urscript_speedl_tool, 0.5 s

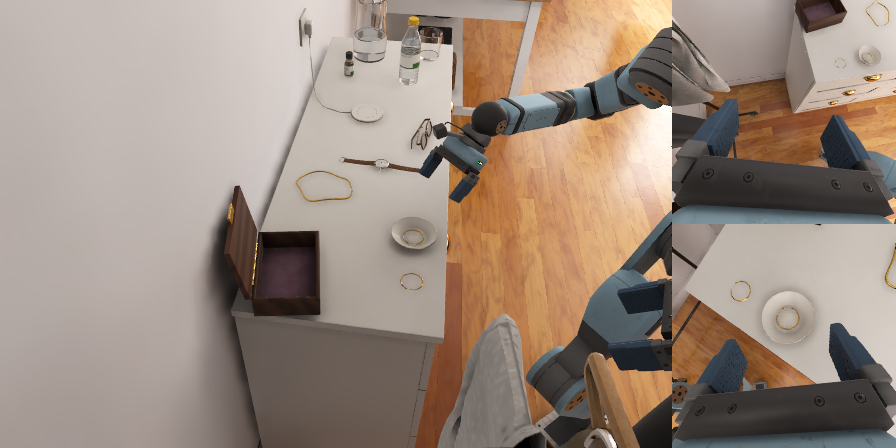R 234 818 980, -56 74 -37, -54 1 84, 94. L 373 600 431, -70 64 31, 46 8 89, 94. Camera 962, 0 69 72, 100 0 0

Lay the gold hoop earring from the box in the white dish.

halt
